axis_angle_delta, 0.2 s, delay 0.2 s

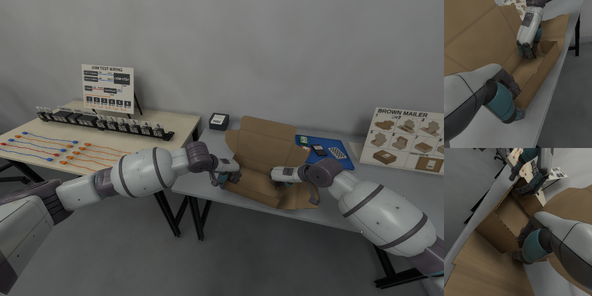R 709 -129 26, 34 -5 -94, 25 97 3, 0, tips 22 46 153, 29 65 154, 6 64 153. L 634 93 59, 2 -2 -100, -77 64 -3, 38, tips 21 -29 153, 30 -86 155, 6 -88 155. Base. Camera 202 20 655, 73 18 -66, 24 -97 0

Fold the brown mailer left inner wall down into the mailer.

right position: -0.1 -0.1 -1.5; rotation: -0.67 0.66 0.35 1.0; gripper: 0.1; thumb: 0.1 1.7 -0.6; index: 0.0 -1.0 -0.4; middle: 0.0 -0.1 -0.1
left position: -0.1 1.0 -0.2; rotation: 0.03 0.03 -1.00 8.3; gripper: 4.4; thumb: 0.0 0.4 0.0; index: 0.0 -0.4 0.0; middle: 0.0 -0.2 -0.1
base: 0.0 0.0 0.0
